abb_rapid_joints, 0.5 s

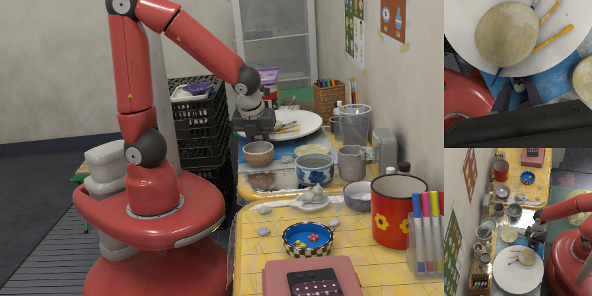R joints -22 -4 23 138 30 43 -97, 231 280 524, -17 28 -95, 86 50 0, 31. Torso joints 140. Camera 1093 -564 1010, -72 59 -37, 66 74 -12
MoveAbsJ [-22.4,-3.9,23.0,138.4,30.0,43.2,-96.7], vmax, fine, tool0;
g_MoveTo 31.1;
Set_torso [139.8];

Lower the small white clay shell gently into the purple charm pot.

MoveAbsJ [-22.3,-4.0,22.9,138.5,30.3,43.1,-97.1], vmax, fine, tool0;
g_MoveTo 23.5;
